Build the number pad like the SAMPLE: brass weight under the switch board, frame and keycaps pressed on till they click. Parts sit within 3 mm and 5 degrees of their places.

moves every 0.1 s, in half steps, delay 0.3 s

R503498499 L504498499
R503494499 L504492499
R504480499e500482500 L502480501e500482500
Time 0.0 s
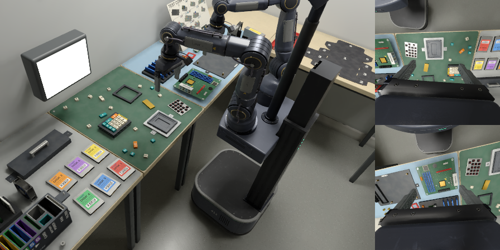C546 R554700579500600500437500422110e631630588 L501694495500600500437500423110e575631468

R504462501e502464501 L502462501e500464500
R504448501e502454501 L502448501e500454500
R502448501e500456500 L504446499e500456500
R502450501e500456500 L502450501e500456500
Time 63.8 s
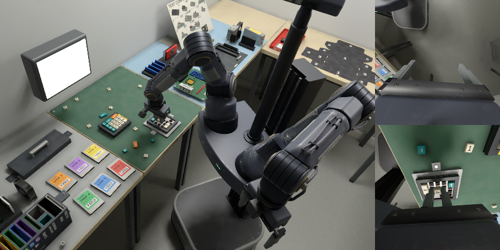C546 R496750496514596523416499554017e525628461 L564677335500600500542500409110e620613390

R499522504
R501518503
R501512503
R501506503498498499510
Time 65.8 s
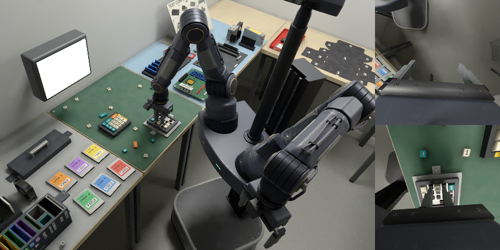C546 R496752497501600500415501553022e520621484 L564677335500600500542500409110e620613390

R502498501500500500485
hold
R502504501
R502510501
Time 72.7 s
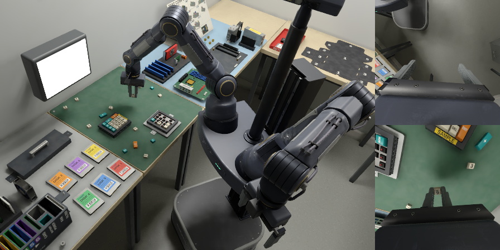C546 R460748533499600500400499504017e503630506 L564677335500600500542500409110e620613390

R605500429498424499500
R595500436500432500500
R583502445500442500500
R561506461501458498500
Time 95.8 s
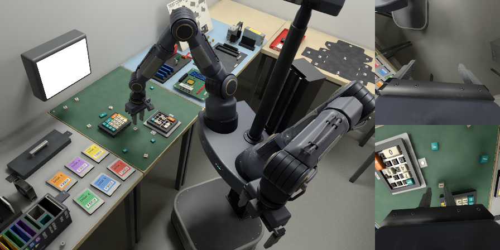C546 R471750491500600500434500425030e510625491 L564677335500600500542500409110e620613390

hold
hold
hold
hold
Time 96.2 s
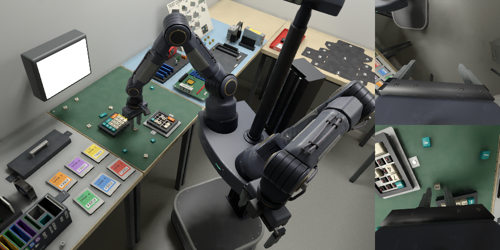C546 R468756490500600500431500427030e506629490 L564677335500600500542500409110e620613390

R501498503
hold
R501500503
R501500503
hold
R501500503
R502512501
R502524501499500497500
R500528500
R500524500
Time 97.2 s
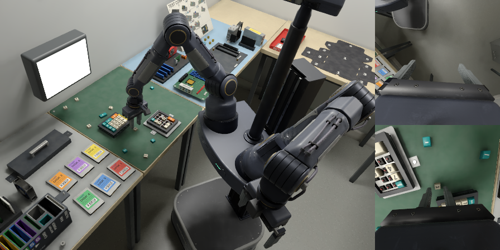C546 R468756490499600500432500427030e506629490 L564677335500600500542500409110e620613390

R502516501
R502508501500500500483
hold
hold
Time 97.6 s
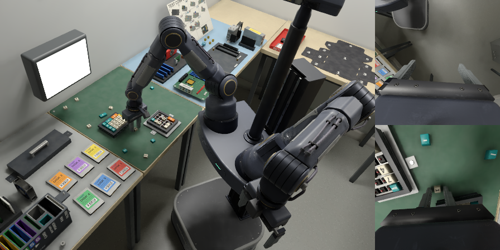C546 R468762490501600499432500427030e502632490 L564677335500600500542500409110e620613390

hold
hold
hold
hold
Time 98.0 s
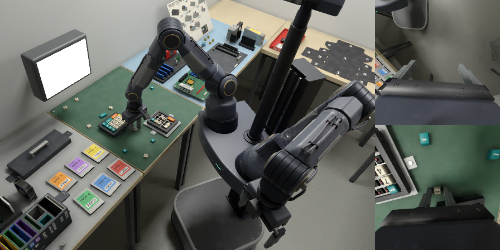C546 R468763490501600500432500427029e501633490 L564677335500600500542500409110e620613390

R502488501500500500495
R502472501
R510450503499510502500
R520434504500522500500
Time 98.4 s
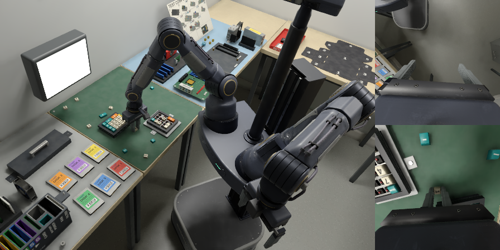C546 R468763490501600500432500427017e501633490 L564677335500600500542500409110e620613390

R536442506500542500500
R551460506500562500500
R565480509501578498500
R570492510501588498500
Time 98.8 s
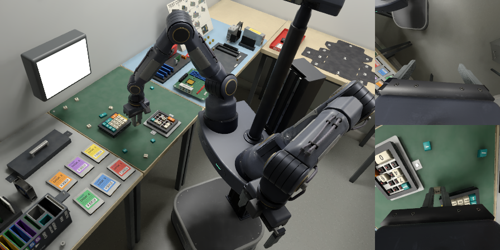C546 R471752491500600499424500435017e509627490 L564677335500600500542500409110e620613390

R574500512501592498500
R574500512500592500500
R568502510502586501500
R558504509502572501500
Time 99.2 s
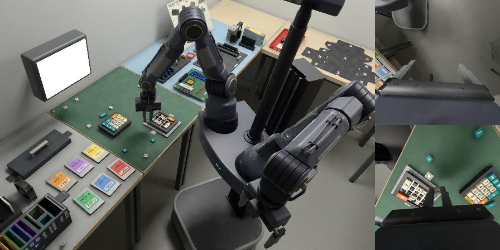C546 R484748492501600499401500488017e519620487 L564677335500600500542500409110e620613390

R542506507501552498500
R527508507501534498500
R514510502
R506508502500504500500
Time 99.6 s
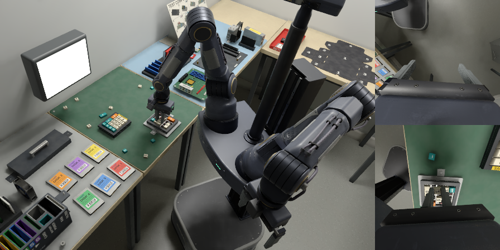C546 R497749494500600500410500545017e526618483 L564677335500600500542500409110e620613390

R502504501
hold
hold
R501506503499500502500
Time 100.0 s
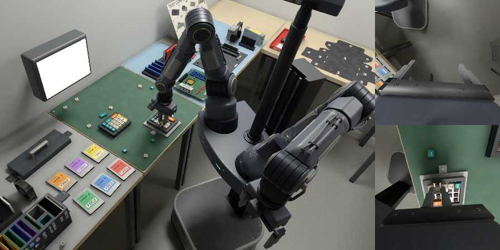C546 R500751494501600500416501554017e525619482 L564677335500600500542500409110e620613390

R503510505
R503512505
R501510503
R501508503
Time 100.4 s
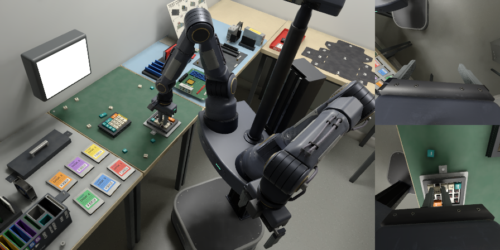C546 R500751494500600500416500554017e524619482 L564677335500600500542500409110e620613390

R501504503499500502510
hold
R502498501500500500507
R500494500
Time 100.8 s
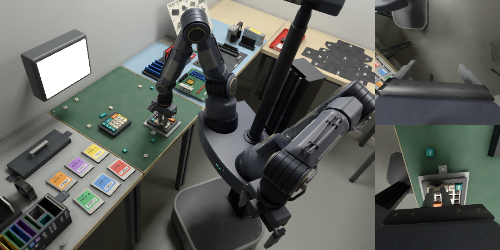C546 R500754494500600500416500554017e521620484 L564677335500600500542500409110e620613390

R500492500
R502492501
R502494501
hold
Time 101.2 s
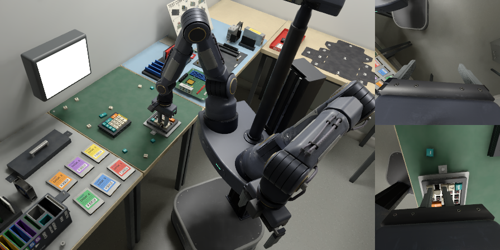C546 R500753494500600500416500554024e521620484 L564677335500600500542500409110e620613390

hold
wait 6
R504494506498500499476
R510490514
R518494527
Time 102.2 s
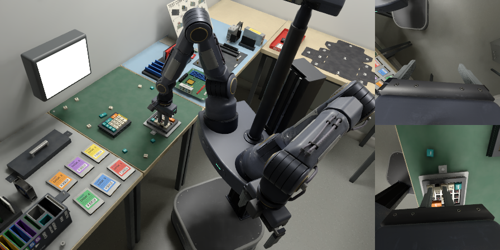C546 R500752494500600500416500554024e523619483 L564677335500600500542500409110e620613390

R521502532
R515514524
R507522511
R501520503
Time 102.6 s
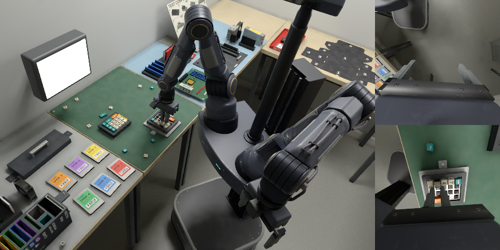C546 R502751497500600499416500554013e524618486 L564677335500600500542500409110e620613390

R498512499
R499504497
R497500495
R497496495
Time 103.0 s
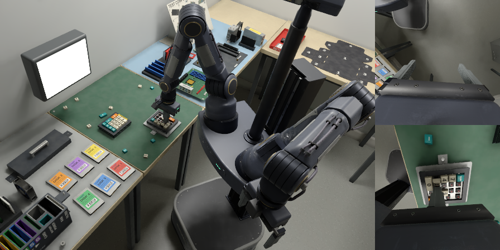C546 R504755500500600499416501554000e519620491 L564677335500600500542500409110e620613390

R497496495
R497494495
R499494496
R499494497
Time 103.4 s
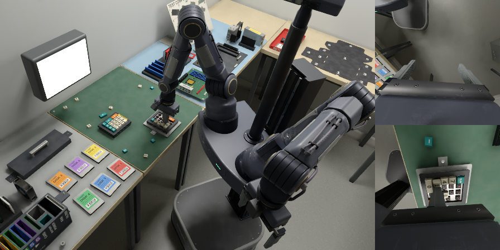C546 R503755499500600499416500554000e518620490 L564677335500600500542500409110e620613390

R500496500
R501494503
R503492503
R502488501
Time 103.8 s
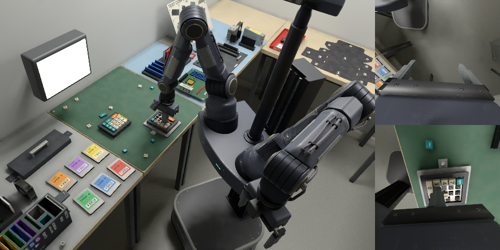C546 R502754498500600499416500554000e519620488 L564677335500600500542500409110e620613390

R499486497500500500524
R493492489
R491498482
R491502482
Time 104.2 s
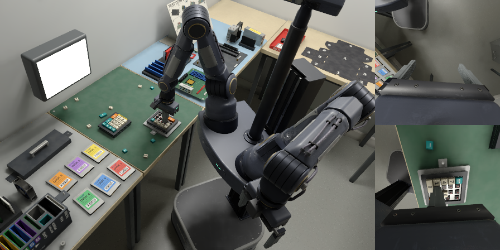C546 R502752497500600499416501554000e522619488 L564677335500600500542500409110e620613390

R493504489
R497502495
R500500500
hold
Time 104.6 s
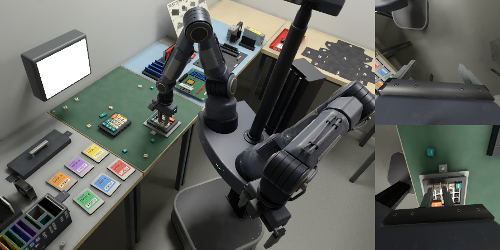C546 R500752494500600500416500554024e523619484 L564677335500600500542500409110e620613390

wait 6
R502498501500500500483
R501500503
R501506503502500501500
R502510501
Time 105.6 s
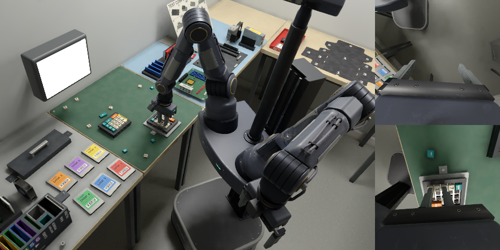C546 R500752494500600499416500554024e522620483 L564677335500600500542500409110e620613390

R502514501
R502514501
R501512503
hold
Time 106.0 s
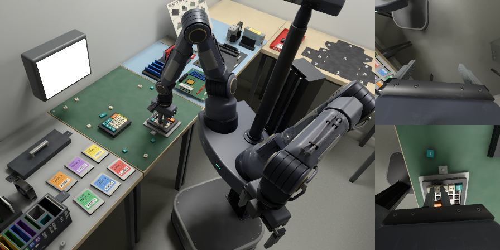C546 R500753494500600500416500554007e521620482 L564677335500600500542500409110e620613390

hold
hold
R501496503
R501482504500500500526
R499472515
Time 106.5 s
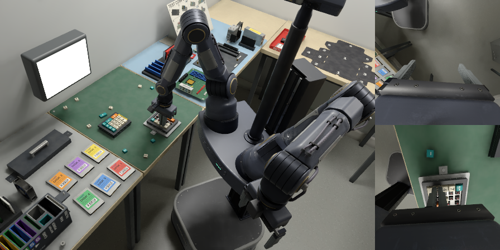C546 R500754494500600500416500554004e520621483 L564677335500600500542500409110e620613390

R495474528500502500500
R488482555
R479488582500504500500
R475494603500506500500
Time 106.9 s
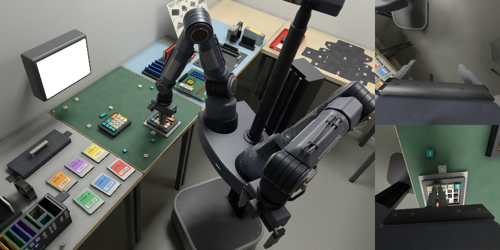C546 R500751495500600500416500554004e524619483 L564677335500600500542500409110e620613390

R472498617500506500500
R470500623500506500500
R471498621500506500500
R470498623502506501500
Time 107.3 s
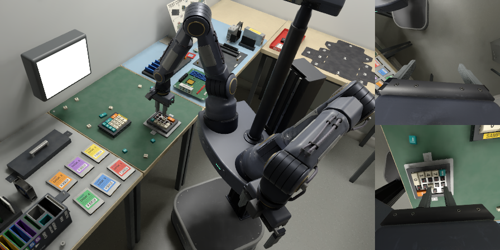C546 R497748507500600500417500556030e522618492 L564677335500600500542500409110e620613390

R471500621502506501500
R471500621502506501500
R472500617499506502500
R475504608
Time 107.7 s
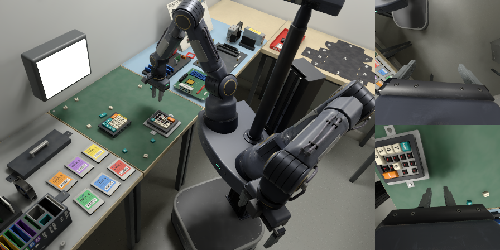C546 R490748536500600500420500560030e514621506 L564677335500600500542500409110e620613390

R480512594502504501500
R485528565502504501500
R491540539
R498532518
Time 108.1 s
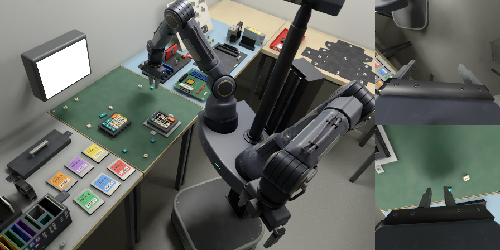C546 R484748558500600499422500563030e507629518 L564677335500600500542500409110e620613390

R500516506
hold
R503500499
hold
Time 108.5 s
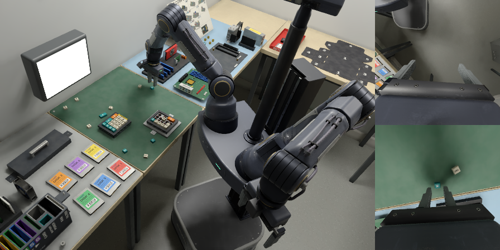C546 R482755570500600500423500564030e500636524 L564677336500600500542500409110e620613390

hold
hold
hold
hold
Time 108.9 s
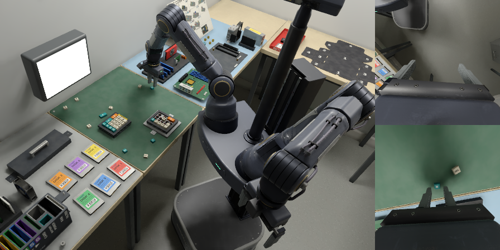C546 R482756570500600500423500564030e500637525 L564677336500600500542500409110e620613390

R503498499
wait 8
R500512500
R501526498
R501530498
R503524499
R502516501
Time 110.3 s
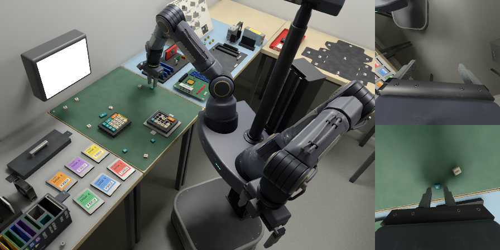C546 R481757570500600500423500564030e500637525 L564677336500600500542500409110e620613390

R502510501500500500483
hold
hold
hold
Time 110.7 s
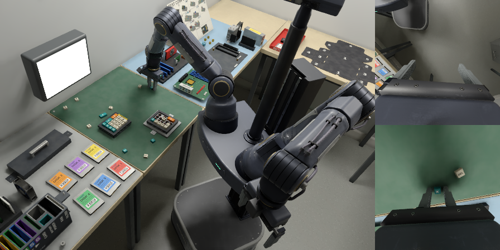C546 R481763570500600500423500564030e497641526 L564677336500600500542500409110e620613390

hold
hold
R502496501
R502486501500500500495
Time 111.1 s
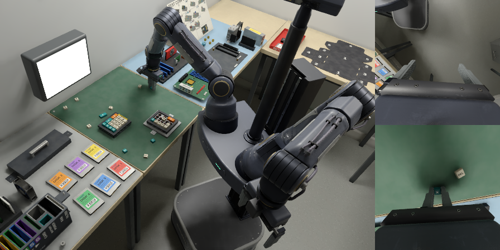C546 R481763570500600500423500564017e497641527 L564677336500600500542500409110e620613390

R503472499500498500500
R502450492500488500500
R506434483500474500500
R509440467500450500500
R513458454501428498500
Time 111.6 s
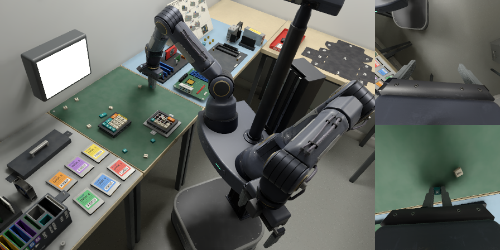C546 R481759570500600500422500563017e498639526 L564677336500600500542500409110e620613390

R515480442501408498500
R516492432500394500500
R517498430498390499500
R517500430498390499500
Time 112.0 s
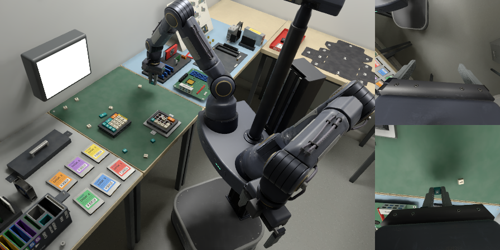C546 R483748562500600501404500527017e508629522 L564677336500600500542500409110e620613390

R515500429500390500500
R515498427500388500500
R515498427500386500500
R516500432500390500500
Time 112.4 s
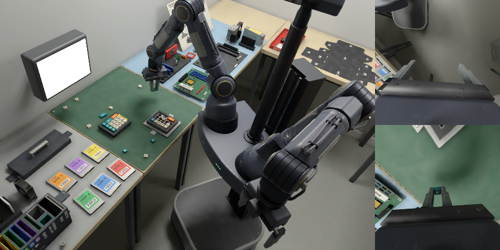C546 R486748547500600500414500450017e516623522 L564677336500600500542500409110e620613390

R517500430498392499500
R517498430499390497500
R517498430500388500500
R517500430500390500500
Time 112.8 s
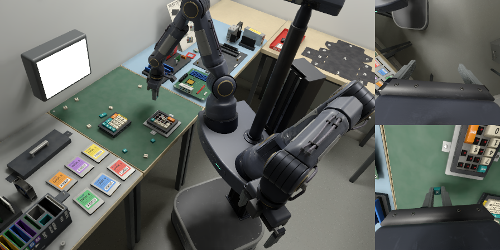C546 R489748532500600500479500402017e522620522 L564677335500600500542500409110e620613390

R514502437500402500500
R514502446498414499500
R511506461498440499500
R506508477500464500500
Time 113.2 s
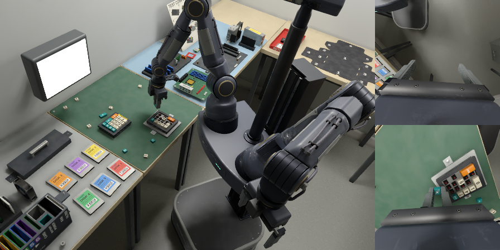C546 R491748517500600501556500417017e524618521 L564677335500600500542500409110e620613390

R503508490500484500500
R503508499
hold
R502502501500500500500
